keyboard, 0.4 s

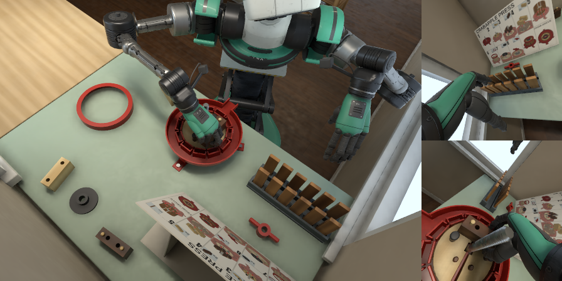R 35 786 465, 3 100 3, 79 0 -62, 41, tips 15 19 124, 24 75 125, 6 75 125, -10 41 60, -22 40 53. L 360 654 391, -1 100 0, 26 1 97, 96, tips 15 12 123, 21 -106 124, 4 -106 125, -13 -107 122, -28 -104 102. Base. Camera 895, 5 87 49, 100 -6 0

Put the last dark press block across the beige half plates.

R> a7 r23 s6 e1 z6 thumb 0 -4 0 index 0 3 0 middle 0 3 0 ring 0 0 4 little 1 -1 5
